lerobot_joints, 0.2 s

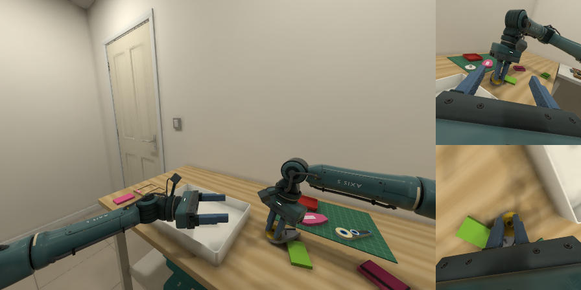R joints 109 54 -104 99 -75 79 -74, 487 -233 40, 9 18 -98, 88 45 17, 18. L joints 81 30 -86 86 -6 40 -91, 490 -74 135, -10 -99 1, -99 10 1, 85. Torso joints 265. Base. Camera 122 -12 389, 97 -13 -19, -13 -99 0
{"right_j1.pos": 108.8, "right_j2.pos": 53.6, "right_j3.pos": -103.6, "right_j4.pos": 99.4, "right_j5.pos": -74.9, "right_j6.pos": 78.8, "right_j7.pos": -74.0, "right_grip.pos": 17, "left_j1.pos": 81.2, "left_j2.pos": 30.4, "left_j3.pos": -85.8, "left_j4.pos": 86.2, "left_j5.pos": -5.9, "left_j6.pos": 40.3, "left_j7.pos": -91.4, "left_grip.pos": 77, "t1.pos": 265.4, "forward.pos": 0.0, "left.pos": 0.0, "turn_left.pos": 0.0}

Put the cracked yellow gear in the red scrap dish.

{"right_j1.pos": 108.8, "right_j2.pos": 53.6, "right_j3.pos": -103.6, "right_j4.pos": 99.4, "right_j5.pos": -74.9, "right_j6.pos": 78.8, "right_j7.pos": -74.0, "right_grip.pos": 9, "left_j1.pos": 81.2, "left_j2.pos": 30.4, "left_j3.pos": -85.8, "left_j4.pos": 86.1, "left_j5.pos": -5.9, "left_j6.pos": 40.3, "left_j7.pos": -91.4, "left_grip.pos": 77, "t1.pos": 265.4, "forward.pos": -0.1, "left.pos": 0.2, "turn_left.pos": 0.0}
